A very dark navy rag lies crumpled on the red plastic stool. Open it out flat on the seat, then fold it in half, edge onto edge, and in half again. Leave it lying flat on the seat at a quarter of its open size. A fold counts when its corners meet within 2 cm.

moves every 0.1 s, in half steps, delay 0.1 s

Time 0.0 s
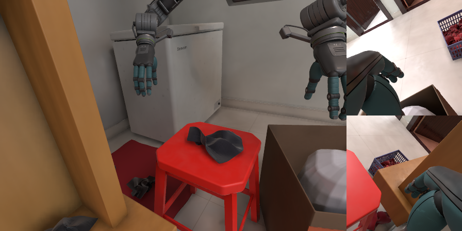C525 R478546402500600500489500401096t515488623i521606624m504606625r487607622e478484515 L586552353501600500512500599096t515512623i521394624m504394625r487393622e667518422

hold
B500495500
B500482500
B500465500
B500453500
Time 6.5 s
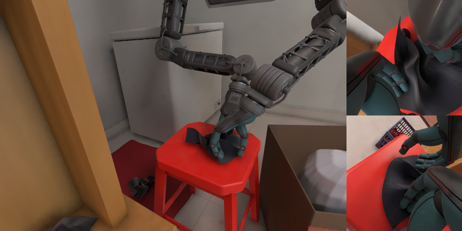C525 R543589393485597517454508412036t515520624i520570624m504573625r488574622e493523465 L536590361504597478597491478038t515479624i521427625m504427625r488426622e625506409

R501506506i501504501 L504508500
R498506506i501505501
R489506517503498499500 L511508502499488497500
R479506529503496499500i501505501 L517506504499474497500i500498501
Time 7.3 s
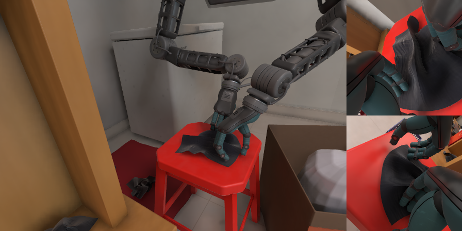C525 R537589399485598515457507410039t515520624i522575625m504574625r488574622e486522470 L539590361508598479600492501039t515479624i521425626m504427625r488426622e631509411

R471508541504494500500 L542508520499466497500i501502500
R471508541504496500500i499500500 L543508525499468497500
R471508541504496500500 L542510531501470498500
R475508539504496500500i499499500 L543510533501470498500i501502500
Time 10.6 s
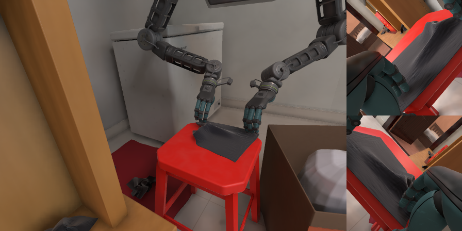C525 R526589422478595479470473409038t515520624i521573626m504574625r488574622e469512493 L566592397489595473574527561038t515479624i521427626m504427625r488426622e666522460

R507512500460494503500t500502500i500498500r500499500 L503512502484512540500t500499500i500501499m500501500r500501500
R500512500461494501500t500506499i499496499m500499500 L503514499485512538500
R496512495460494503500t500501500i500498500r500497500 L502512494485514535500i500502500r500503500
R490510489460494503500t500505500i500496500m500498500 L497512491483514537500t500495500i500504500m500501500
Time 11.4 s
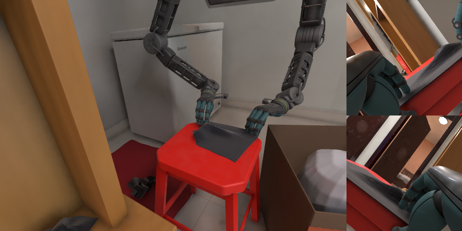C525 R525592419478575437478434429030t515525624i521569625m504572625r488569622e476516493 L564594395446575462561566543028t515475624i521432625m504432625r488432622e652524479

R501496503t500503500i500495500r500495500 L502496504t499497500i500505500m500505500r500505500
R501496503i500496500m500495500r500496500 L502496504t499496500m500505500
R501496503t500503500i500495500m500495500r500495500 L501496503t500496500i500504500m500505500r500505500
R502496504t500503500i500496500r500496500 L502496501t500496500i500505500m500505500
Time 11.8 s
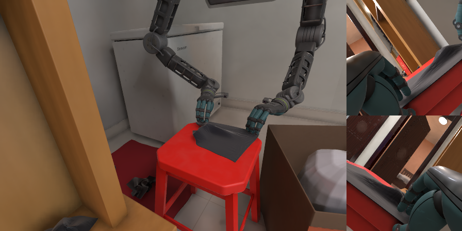C525 R526591419479575438477434428021t515528624i521563626m504566625r488563622e475516493 L565593396446575462562566543020t515471624i521436625m504436625r488437622e653524479

R502496504t500508500i500495500m500495500r500495500 L502496501t500496500i500505500m500505500r500505500
R502496504t499503500m500495500r500496500 L502494501t500496500i500505500m500505500
R502496501t499503500i500494500m500495500r500495500 L501494503t500496500i500505500m500505500r500505500
R502496501t500503500i500494500m500495500r500495500 Lt500496500i500505500m500505500r500505500
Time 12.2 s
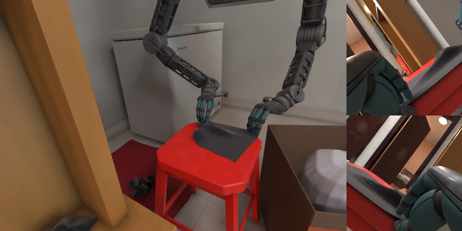C525 R526590420479575438477434428010t515534624i521557626m504560625r488558622e475515493 L565592396446575462562566543010t515467624i521442625m504442625r488442622e654524479

Ri500494499m500495500r500494500 L501498503t500496500i500505500m500505500r500505500
R500498500t500504500i500494499m500495500r500494500 L500498500t500496500i500505500m500505500r500505500
Rt500504500i500493499m500495500r500494500 Lt500496500i500506500m500505500r500505500
Rt500505500m500495500r500495500 Lt500494500i500506499m500506500r500506500
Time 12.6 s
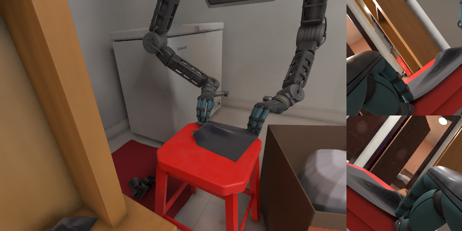C525 R526590420479575438477434428004t515535625i521553626m504554625r488551622e475515493 L565592396446575462562566543003t515464625i521447626m504447626r488448622e655524480

Rt500507499i499498499m500494499 Lt500493499i500506498m500506499
Rt500504499m500494499 Lt500494499m500503499
Rt500509497i499495498m500497498 Lt501488497i499507498m500505498
Rt501513496i500492497m500497498 Lt501484495i499509497m501506497
R497498501t502520494i499489496m501495497 L500498500t502479492i498512495m501507496
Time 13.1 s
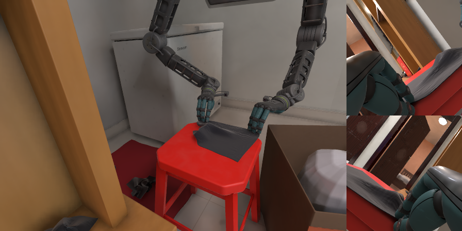C525 R526590420479575437477434429003t515533626i521550626m504551626r488547622e475515493 L565592396446575462562566542001t515465626i522449626m504449627r487452622e655524480

R492472490498498499500t503531487i498483492m501491495 L489470491502500501500t503468485i497519491m501510494
R482442476t504536483i497480490m501490494 L477436480t505456475i496526486m501514492
R469420459498498499500t504535483e444466488 L463412465t506456475i496527485
R462414447t504535483i497477489m501491495e443462482 L459410452
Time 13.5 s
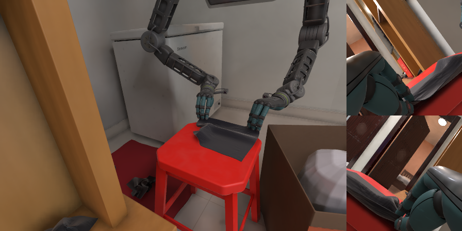C525 R525584418479575437478434429000t515537625i521551626m504550625r488547622e471513493 L563586395446575462561566543000t514462625i522449626m504451625r488453622e658523478

R458418442498500499500t504535482 L457416444
R457424441t504536481i497476488 L457422441499502502500
R453430439t505537481i496475488 L455428440
R452432434t505538479m499490494 L453432436
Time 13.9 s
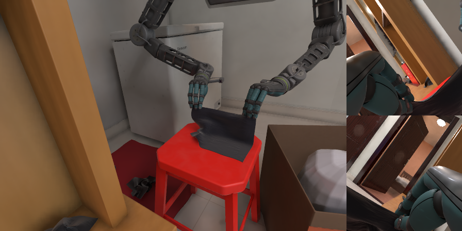C525 R517568407480575436477433429000t515538624i522551626m506549625r488547622e460505490 L554569384445575462561566543000t514461624i522449626m504451625r488453622e664523462

R448434429t505539479i497474487 L449436432
R448438426t505540478i496474486 L448438429
R448444426500500500500t506541477i496473486m501489494 L448442426501500498500
R446448425e468462468 L448448426
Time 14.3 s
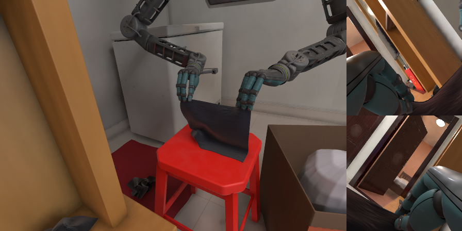C525 R507555393480575436477433429000t515538624i521551626m503549624r488547622e452497486 L544556370445574462561567542000t514461624i522449626m504451625r488453622e664520440

R444456421503500499500 L445456422501500498500
R444462417m497490494 L445464419502500497500
R442472416504500498500 L442470416503502495500
R444476414507500497500 L444476414503502495500e438442408
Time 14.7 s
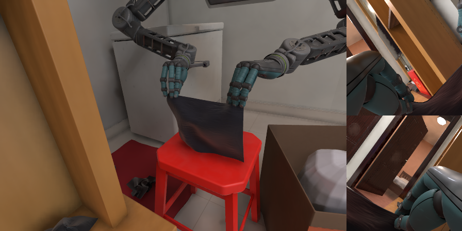C525 R496546378480576437477434428000t516538624i522551626m508549625r488547622e446491480 L534547355446576463562565543000t514461624i522449626m504451626r488453622e656513420

R443482411509500497500 L442482413506500494500
R444486414509500497500 L444488417505500492500
R460492444 L462492445504500493500
R484496478 L485496476
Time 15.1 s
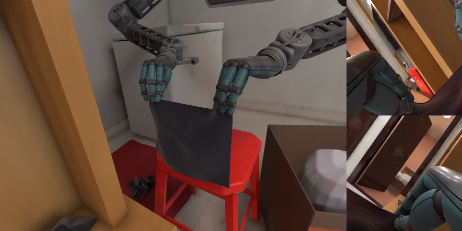C525 R485542360482579442476439425000t516538624i522551626m508549625r488547622e445488473 L522543337449579466565561545000t514460624i522449626m504451626r488453622e641501403

hold
hold
hold
hold
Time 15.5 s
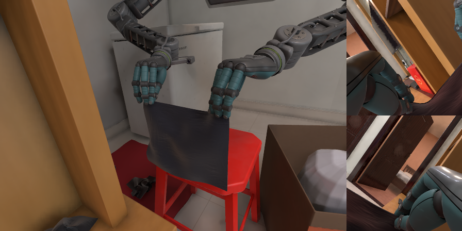C525 R483542358482580442476440424000t516538624i522551626m508549625r488547622e445488472 L521543335451580466566560546000t514460624i522449626m504451626r488453622e638498400

hold
hold
hold
hold
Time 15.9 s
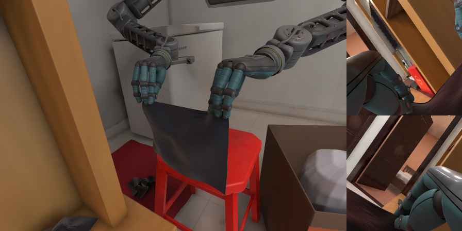C525 R483541357482580442476440424000t516538624i522551626m508549625r488547622e445488472 L520543334451580466566560546000t514460624i522449626m504451626r488453622e638498400

hold
L500500500
hold
hold
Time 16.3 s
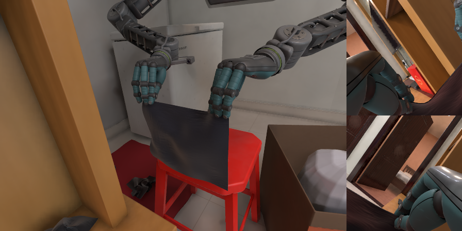C525 R483541357482580442476440424000t516538624i522551626m508549625r488547622e445488472 L520543334451580466566560546000t514460624i522449626m504451626r488453622e638498400

hold
hold
hold
hold
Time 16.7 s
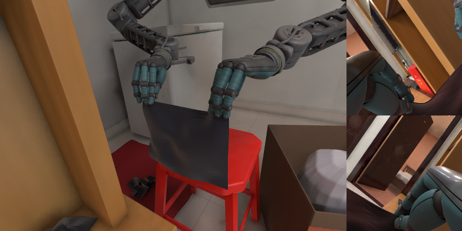C525 R483541357482580442476440424000t516538624i522551626m508549625r488547622e445488472 L520543334451580466566560546000t514460624i522449626m504451626r488453622e638498400

hold
hold
R489506484503500499500 L494504491
R480514468506502499500t504535482i497477488m497492495 L489510484501500498500t506465482i496523489m501511494
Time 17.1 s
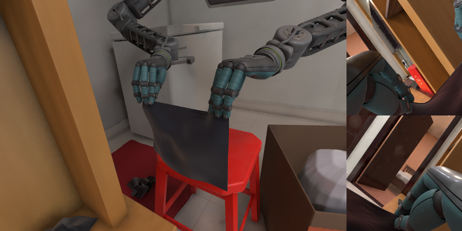C525 R483541357482580442476440424000t516538624i522551626m508549625r488547622e445488472 L520543334451580466566560546000t514460624i522449626m504451626r488453622e638498400

R480524468506502499500t503528487i497480491m497494496e507508478 L489522484502500497500t505471487i497520491m501509495
R489534484506500499500t502524490i498483492m497495497 L495534492503498495500t504475490i497517493m501508496
R507554514508500498500t502521492i498484494 L509554513504498493500t503477491i497515493
R526570541509500497500t502519493i498485494m499495498 L520568532505500492500t503479492i498514494m500507496
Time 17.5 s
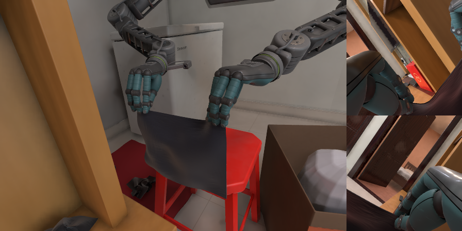C525 R480546352482582445475442422000t515538624i521552626m505550625r488547622e446489469 L519547331452581467567558547000t514461625i522449626m504450626r488453622e634498400

R541570562509500497500t502517494i500486495 L534572550505500492500t502480493i496512495m500507497
R547560571508500498500t502516494m500496498 L542562560505500492500t502481493i494509496
R550550577508500498500 L548552569504500493500t502482494
R552546578508500498500t502516495i499488496e508512524 L548544573504500493500t503483494m500506497
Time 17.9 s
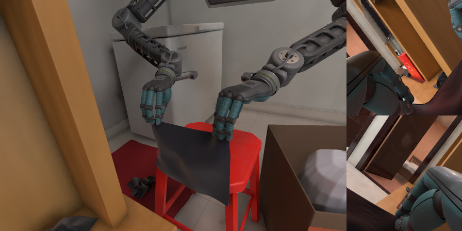C525 R486559363484585450474448419000t515537625i521551626m503551625r488547622e449494472 L524560341457585470570552549000t513462625i521449626m504450626r488453622e638503405

R552544578508500498500t501516495m501496498e508512522 L550544575504500493500
R551544576509500497500t501515495i498489496 L548546573505500492500t503484495
R547548571511500498500 L546548570505500492500e548514526
R545548567511500498500 L542548567506500490500e541508524
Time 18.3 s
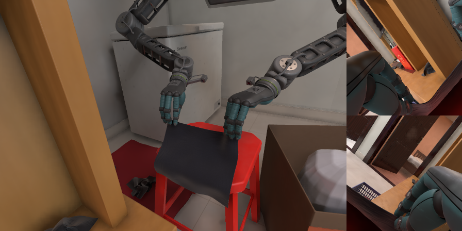C525 R497568379486588455473453416000t515537625i522551626m504550625r488547622e451497477 L534569356461588473572547551000t513462625i521449626m503450626r488453622e650509413

R543548566512500496500 L542548565506500490500
R543546566512500496500 L542546565509502489500
R538542563512500496500 L541542562508502491500
R539534558512500496500 L540534556506500490500
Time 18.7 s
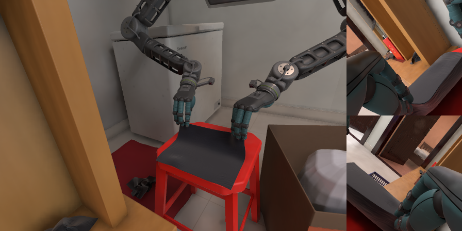C525 R506578392488592463472461412000t515537625i522551626m504551625r488547622e455501482 L543579370467592477575540553000t513462625i521449626m503450626r488453622e657511418

R536528554511500498500 L535530556506500490500i500511496
R534524550509500497500t501514495i498489496 L531524551506500490500t503485495
R524518537508500498500t501511497i499493498m500499499r500502500e506504506 L524518537505500492500t503489496i499507497m501502498r500497500
R512510522507500497500t500504498i499501499m500504499r500508500 L516510520503500495500t501495498i498500499m501498499r500494500
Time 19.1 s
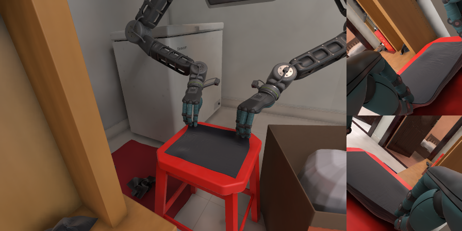C525 R513584404490595470471468410000t515537625i522551626m504551625r488547622e458504485 L551585381473595481578532554000t514462625i522449626m503451626r488453622e663512423

R505504510506500499500t500497499i500510501m500509500r500510500 L509504508502500497500t501503499i499490500m501490499r500488500
R503504509506500499500t500499499i500507499m500506500 L507504507503500495500t502499499i500494500m500494500r500493500
R506504513506500499500t500494500i500510498m500509501r500508499 L508504510t502507499i500485499m500489500r500489500
R507504514504500498500t500496500i500509499m500504500r500506500 L510504511503500495500t500504500i500494499m500495500r500495500
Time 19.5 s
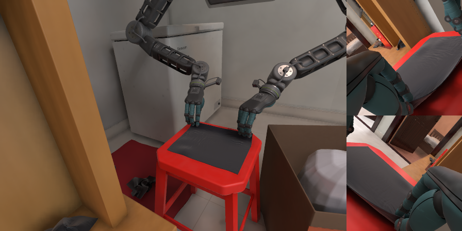C525 R515586408491596474471472409006t515536624i521555627m504558625r488556622e458504486 L553587384477596483579528555004t515463624i521445626m504444625r488444622e665511423

R507504512504500498500t500493500i500509500m500506500r500508500 L510504511t500508500i500492500m500492500r500492500
R507504512506500499500t500495500i500506501m500505500r500507500 L508502510503500495500t500506500m500495500r500495500
R507504512506500499500t500494500i500505500m500506500r500507500 L508504510t500507500i500495500m500494500r500494500
R507504514506500499500t500495500i500504500m500505500r500505500 L508504510505500496500t500505500i500496500m500495500r500495500
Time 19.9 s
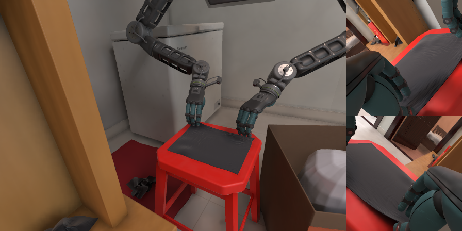C525 R517587410492597477470475408021t515529624i521565626m504564625r488565622e458504486 L556588387480597485579525555020t515470624i521435625m504436625r488435622e666511423

R506504513504500498500t500495500i500505500m500505500r500505500 L511506512t500505500i500495500m500495500r500495500e506492490
R507502512506500499500t500496500i500504500m500504500r500504500 L510502511503500495500t500504500i500495500m500496500r500495500e504490486
R504492505515500503500 L506492506503494485500i500497500m500497500r500497500e493492481
R504482498526502505500t500498500i500502500m500502500r500502500 L497482505503490473500t500503500i500498500m500498500r500498500
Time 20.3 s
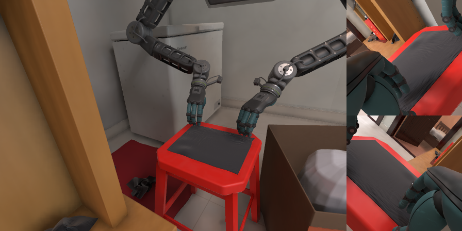C525 R518588413493598480470479407032t515524624i521570626m504571625r488571622e458504487 L558589389482598487580522556031t515476624i521430625m504430625r487429622e667509421

R500474493532504506500t500498500 L491476503503488469500
R500474493532502506500t500498500i500502500m500502500r500502500 L492474502504488467500t500502500i500498500m500498500r500498500
R503474495532500506500i500501500m500501500r500501500 L493474503504488467500
R504478498532500506500 L495476504506488468500
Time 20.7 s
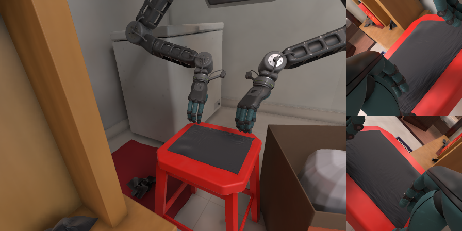C525 R518583413489599499469496405036t515521624i521573626m504573625r487573622e458505483 L557585389502599489578505563036t515479624i521428625m504428625r487427622e662508416

R504484498 L496486502504492479500
R501494498508500503500
L502500501
hold
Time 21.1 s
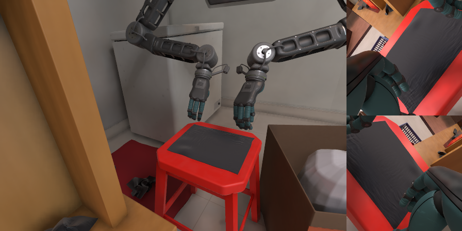C525 R519580413486598514469509405038t515521624i521573626m504573625r487574622e460506480 L557581390518598492574492567038t515479624i521427625m504426625r487426622e655508413

R500500500
R495508492501500503500 L497508491498502499500
R490522482501500506500 L491522480498502496500
R491534480501500506500 L492536478496502495500
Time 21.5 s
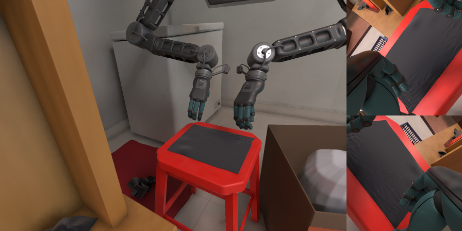C525 R518581413485598514469509405038t515521624i521573626m504573625r487574622e460506479 L557582390518598492574492567038t515479624i521427625m504426625r487426622e655508413

R494538487 L495540485
R499534497 L499536497
R501522503 L501522503
R501512503 L501512503
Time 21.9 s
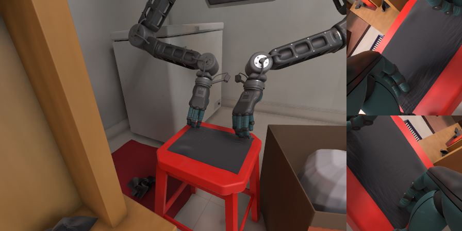C525 R517588410483597515469509405038t515521624i521573626m504573625r487574622e463509478 L556589386520597490574491566038t515479624i521427625m504426625r487426622e651510414

L500506500
L503508499
Ri501503500 L503506502
R505504510 L509506508i500497501
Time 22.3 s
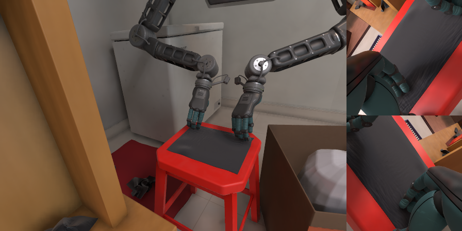C525 R517589410483598514469508405037t515521624i520571625m504573625r487574622e463509478 L556590387520598490575492566037t515479624i521429625m504426625r487426622e651510414

R512504522 L516506520
R519504534i501503501 L523506531i500497501
R523506541 L525508540
R522506543i501500501 L525508542i501500500
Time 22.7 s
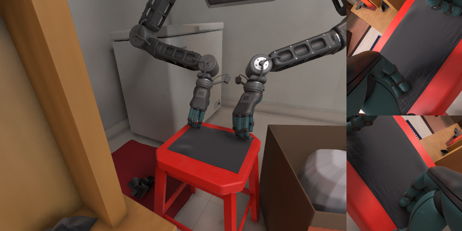C525 R518589413483598514469508405039t515521624i521575625m504573625r487574622e463509479 L557590389519598489575492566039t515479624i520425626m504426625r487426622e653511415

R522506543i501498500 L523508541
R518508535i501496500 L522508533i501501500
R513508525i501495500 L515508521i501502500
Ri501495500 Li501503500
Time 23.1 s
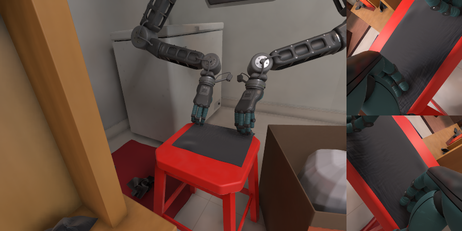C525 R522588419483598513469507405040t515521624i521577626m504573625r487574622e465510482 L561590395519598489575493566039t515479624i521424625m504426625r487426622e657511418

Ri501494500
hold
R504508512i500494499 L508508510i501502500
R507508519 L512508515i501502500
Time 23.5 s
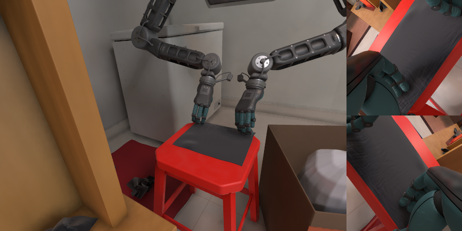C525 R522588419483598513469507405039t515521624i522575626m504573625r487574622e465510483 L561590395519598489575493566038t515479624i521426625m504426625r487426622e657512418

R511506524502500501500i500495499 L514506519500500500500
R511500524490500505500i500497500 L514502519492500509500
R509496520476500508500 L512498515483500520500
R507498514465500506500i500501500 L510500511481502530500i500501501
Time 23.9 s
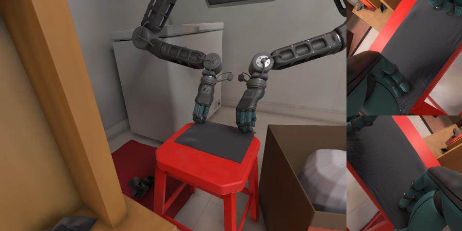C525 R524589422482598511469504405036t515521624i521570625m504573625r487574622e466511484 L562590397517598487575496566038t515479624i522427625m504426625r487426622e659512420

R506504509460498503500i500503500 L505504508483506534500i499500500
R505510503460496503500 L503508502483508537500i499499500e541502536
R505512503461496501500 L503510502485510538500m500501500r500501500e535504539
R504512505460496500500 L505512503485510538500e530508546
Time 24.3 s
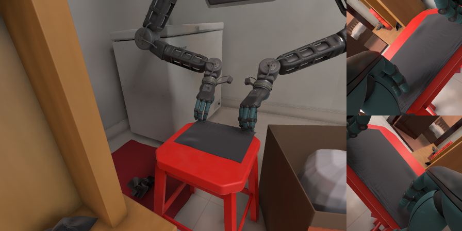C525 R525589423478597485470479407037t515521624i521572625m504573625r487574622e467511489 L563590399494597475575521563037t515479624i521428626m504426625r487426622e668513427

R502512504460496500500t500501500m500499500r500499500 L503512502485512538500i500501500e523512550
R499512502460496503500t501505500i499498500m500498500 L503512499483512537500t501495500i500504500m500501500e511510538
R497512498462496504500t500503500m500497500r500497500 L500512496485512535500t500497500i500503500m500502500r500502500e500506514
R494510491462494504500t501503500i500498500m500499500 L498510489485512535500t500496500e488502490
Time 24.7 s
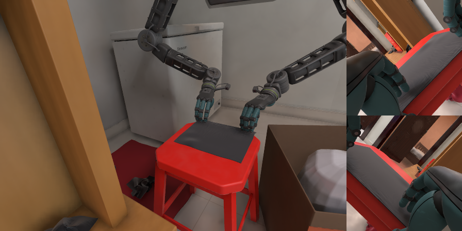C525 R525591423478589459472454416036t515522624i521572625m504573625r487573622e470513491 L563593399468589467571546554036t515479624i521428626m504427625r487427622e673514436

R491510487463492502500t500502500i500498500m500496500r500497500 L494508487486512536500i500503500m500503500r500504500
R491504487476494501500i500499500m500499500r500497500 L492502490490510527500t500498500m500501500r500504500
R496500495490498501500i500498500m500496500r500497500 L493498496t500498500i500504500m500503500r500504500
R498496499t500503500i500496500m500496500r500496500 L497496501t500497500i500503500m500505500r500504500
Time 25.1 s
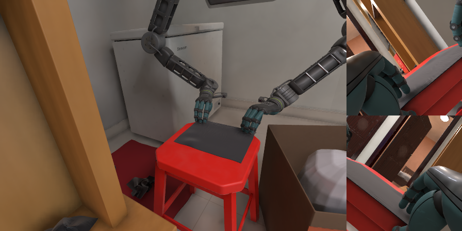C525 R524592420479576438477435428029t515525624i521570625m504569625r487570622e473515490 L561594397447576462562565543029t515475624i521432626m504430625r487430622e670515433

R501496503t500504500m500495500r500495500 L501494503t500499500m500501500r500506500
R501496503i500496500m500495500r500495500 L502494504t500494499i500504499m500502499
R502496504t500503500i500496500m500495500r500495500 Lt500496500i500506500m500505500r500506500
R501496503t500503500i500496500m500495500r500496500 L502496501m500505500
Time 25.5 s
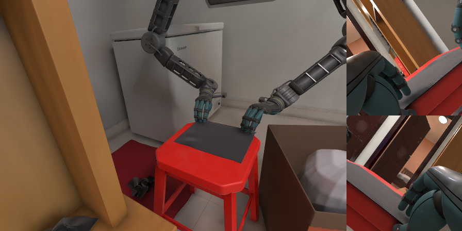C525 R524591420479575438477434428021t515529624i521566625m504564625r487564622e473515491 L561593397446575463562566543023t515472624i521435625m504433625r487437622e670514432

R502496504t500503500i500496500m500495500r500495500 L503496502t500498500i500504500r500505500
R501496503t500504500i500496500m500496500r500496500 L502496504t500497500i500504500m500505500
R503496502t500504500i500496500m500495500r500495500 L501496503t500497500i500505500m500505500r500506500
R502496501t500504500i500496500m500495500r500495500 L502494501t500497500i500505500m500505500r500506500
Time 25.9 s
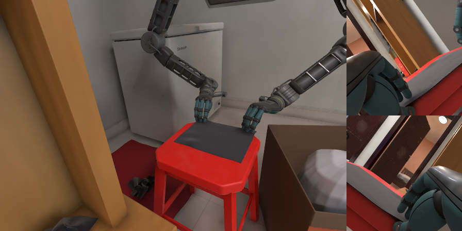C525 R524591421479576438477434428013t515532624i521561625m504558626r487559622e473515491 L561592398446575463562566543014t515468624i521441625m504438625r487442622e671514433

R502496501t500504500i500496500m500494500r500495500 Lt500497501i500506500m500505500r500506500
Rt499504500i500496500m500494500r500495500 L502498501t500496500i500506500m500505500r500506500
Rt499504500i500495500m500494499r500495500 Lt500496500i500506499m500505500r500506500
Rt500504500i500495500m500495499r500495500 Lt500494500i500506499m500505500
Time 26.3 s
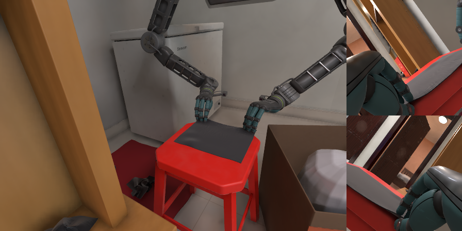C525 R525590421479576438477434428002t515537624i521556625m504552626r487553622e473514491 L562592398446575462562566543004t515465625i521447626m504445625r487449622e671514433

Rt500506500i500494500r500495500 Lm500505500
Rt500502500i500493499 Lt500493500i500502500m500505500
Rt500505499i500496499m500498499 Lt500494498i499504499m500502499
R500502500t500511497i500493498m501496499 Lt500489496i499507497m500503498
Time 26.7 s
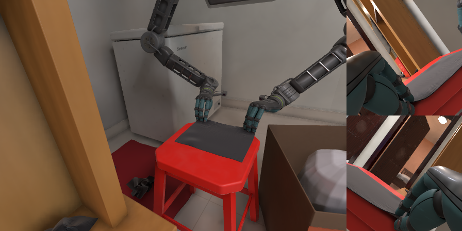C525 R525590421479575438477434428001t515536626i521554627m504550626r487547622e473514491 L562591398446575462562566543000t515464626i522449626m504449626r487453622e672514433

Rt501516495i499492497m501494498 Lt501485495i499510496m501505497
Rt501517495i499492497 Lt501484495i499511496
Rt500515495
Rt500513496i499493498
